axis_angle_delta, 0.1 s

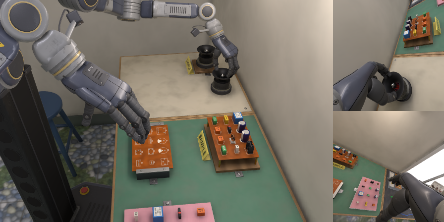R 356 -262 377, 0 0 -100, 100 0 0, 96, tips 15 -12 123, 21 106 124, 4 106 125, -13 107 122, -28 104 102. L 534 428 94, -1 0 -100, -86 51 1, 46, tips 15 -18 124, 24 -78 125, 6 -78 125, -10 -40 66, -22 -39 60. Base. Camera 555 -681 777, -18 75 -63, 98 21 -2

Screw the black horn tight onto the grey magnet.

right position: 0.0 0.0 0.0
left position: -0.1 0.0 -0.4; rotation: 0.00 0.00 -1.00 23.5; gripper: 5.5; thumb: -0.1 0.6 0.0; index: 0.0 -0.3 0.1; middle: 0.0 0.0 0.0; ring: 0.0 0.0 0.0; little: 0.1 0.0 0.0
base: 0.0 0.0 0.0
